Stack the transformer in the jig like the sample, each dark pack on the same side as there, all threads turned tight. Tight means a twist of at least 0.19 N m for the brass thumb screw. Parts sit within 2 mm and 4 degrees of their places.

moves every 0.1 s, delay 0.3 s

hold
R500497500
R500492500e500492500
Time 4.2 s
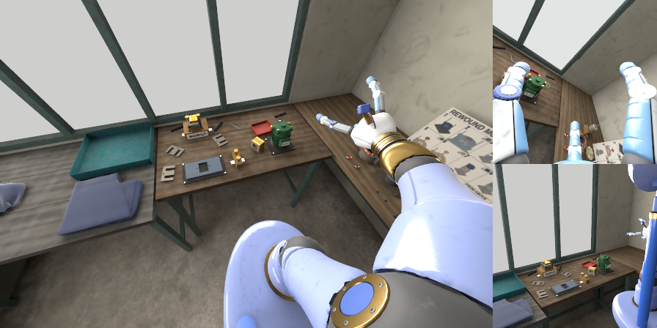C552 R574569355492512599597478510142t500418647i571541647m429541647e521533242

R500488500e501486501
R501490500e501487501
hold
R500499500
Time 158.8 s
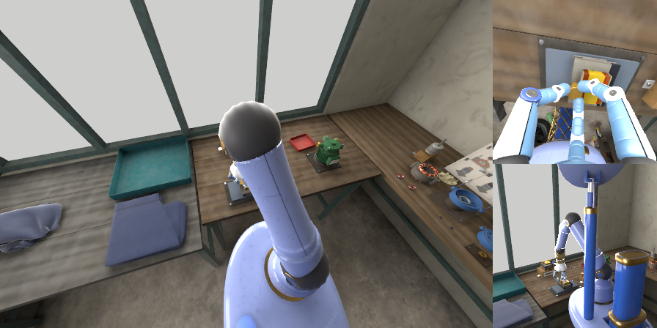C552 R494666356502600500599498488018t500483645i517504646m490513645e499543301

R500499500500511500500t501529481
Rt501529481m524466470
Rt501529481i456490466
Rt502529481m524466470
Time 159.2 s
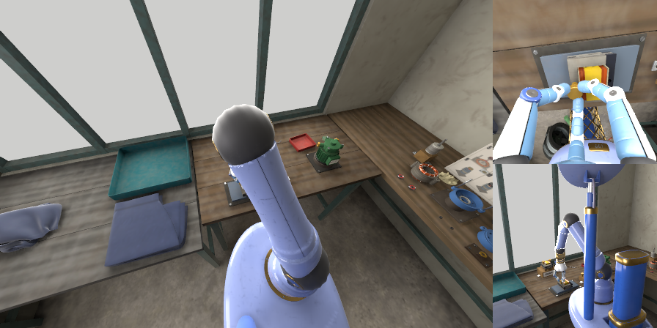C552 R494666356502600500593499463018t500483645i516504646m490513645e497544300

Rt502529481m524466470
Rt502529481i456490465m524465470
R500498500t502529481
Rt502529481i456491465
Rt502529481m524464469
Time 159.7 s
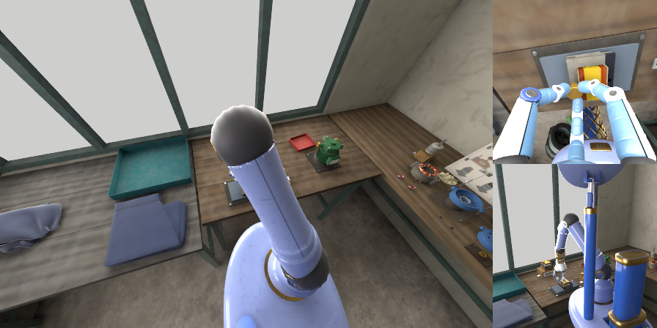C552 R494666356502600500593499462017t500483645i516505646m489512645e496544300

Rt502529481
Rt502529481
Rt502527483i459489467m526467470
Rt501513494i480493489m513483490
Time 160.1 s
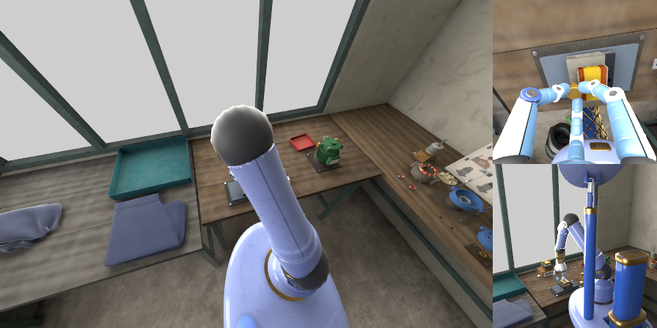C552 R494666356502600500593499462017t500483645i516505646m488512645e496544300

Rt500499500i500500501m501500500
Ri501501500m499500500
Rt500499500m498500500
Rt500499499i500502499m498499499
Rt500497499i502502499m497500499
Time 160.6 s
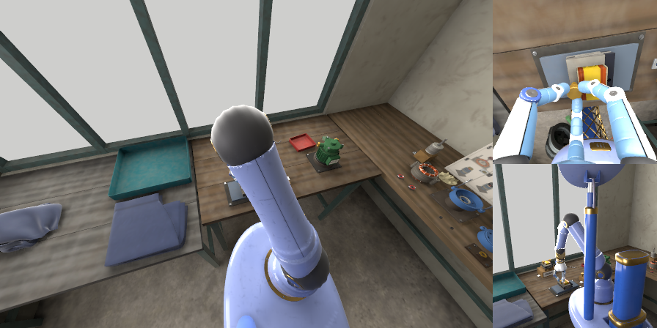C552 R494666356502600500593499462019t500482646i517505646m488512646e496544300

Rt500491500i507507499m490502500
R500499500t500492501i507507500m489502501
Rt500495502i505505501m492501501
Rt500499501m497500501
R500498500i500501500
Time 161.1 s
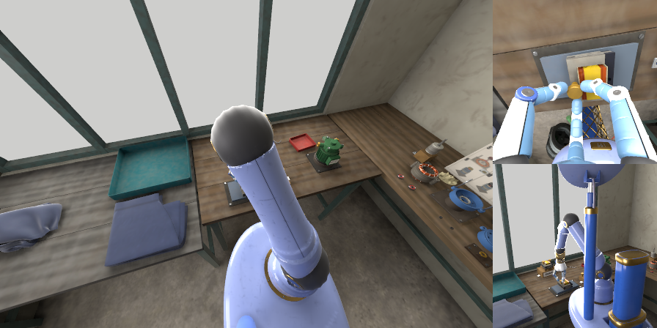C552 R494666356502600500592499461029t500477645i520509646m483514645e496544300

R501494500
R503490501500496500500
R507488502500490500500
R512488505500482500500
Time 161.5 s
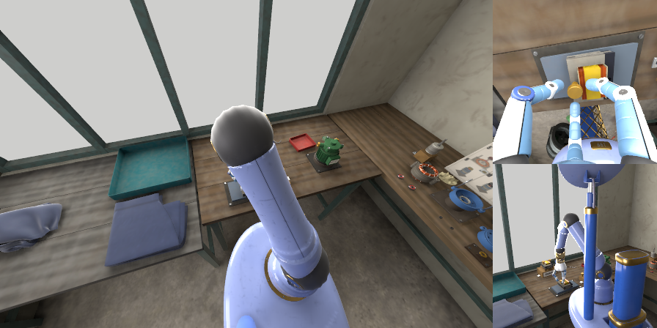C552 R494665356502600500592499461041t500472647i525514647m475515647e496544300

R516489507500474500500
R520492509500467500500
R524496510500462500500
R527498512500458500500
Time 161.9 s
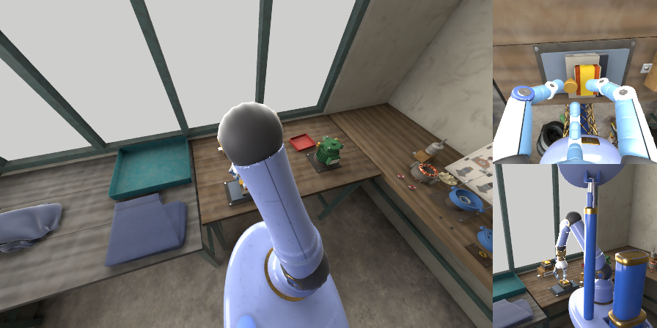C552 R497661357502600500597499475041t500472646i525514646m476515647e500541298

R528498512500457500500
R528499511500456500500
R528499511500457501500
R528499512500457501500
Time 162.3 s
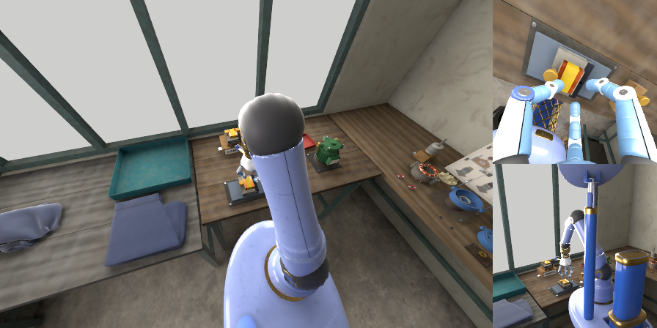C552 R506659361501600500596499528041t500472646i525514646m475515647e508540302

R528499512500456500500
R528500511500456500500
R528500511500456500500
R528501512501456500500
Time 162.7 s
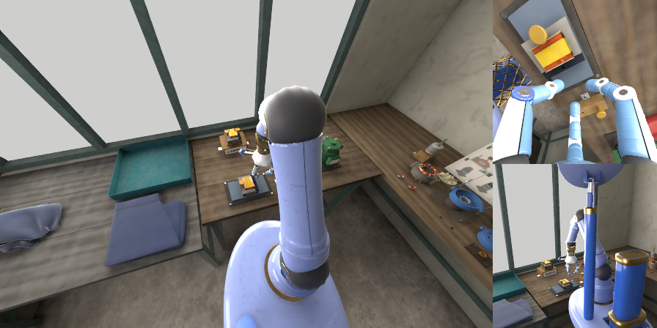C552 R518658366500600500560500580041t500472646i524514646m475515647e517540306

R527502512501457500500
R527503511500458500500
R526504511500458500500
R523504510501463500500
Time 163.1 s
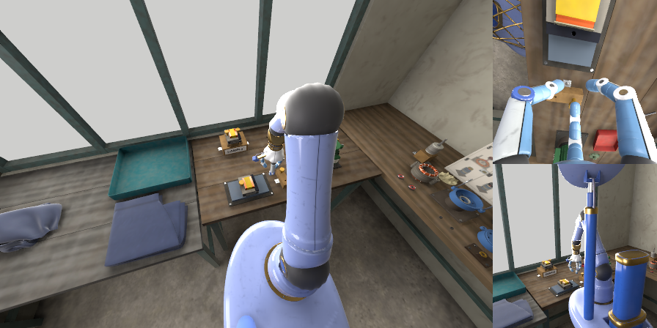C552 R530659370500600500500500600041t500472646i524514646m475515647e526541310

R519503508501470500500
R514502505501478500500
R509501504500486500500
R504501502500493500500
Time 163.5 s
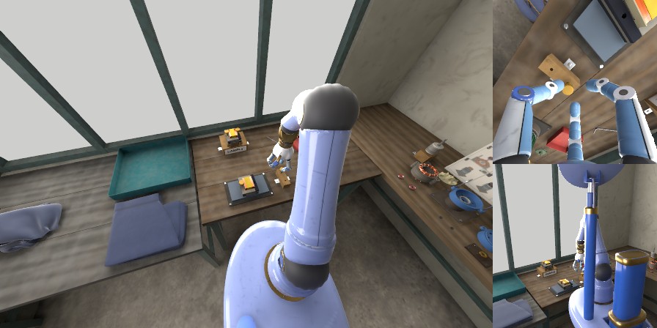C552 R541660375500600500444500583041t500472646i524514646m475515647e534543314

hold
hold
hold
hold
